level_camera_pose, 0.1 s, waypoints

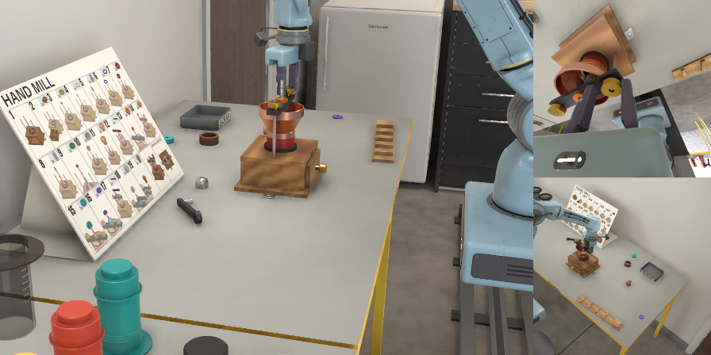R 58 364 1539, 0 100 0, 51 0 86, 37. Base. Camera 1312, 1 35 94, 100 -2 0
R515591635500600500551500586037 B500500500

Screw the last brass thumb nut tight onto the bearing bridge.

R514591636500600500535500594037 B500499500
